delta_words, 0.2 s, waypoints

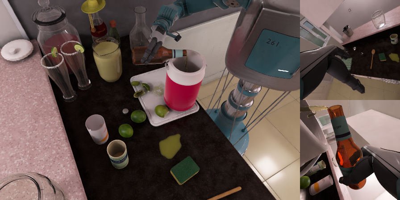R -6 531 561, -50 63 -59, 1 -68 -74, 46, tips 15 9 125, 20 68 125, 5 73 125. L 407 213 382, 0 100 0, 40 0 92, 96, tips 15 12 123, 21 -106 124, 4 -106 125. Camera 808, 1 81 58, 100 -2 0

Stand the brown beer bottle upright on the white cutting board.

R right 7 down 19 away 1 tipaway 2 tipright 17 close 14t500519500i500486496m499492497 L down 1 tipaway 0
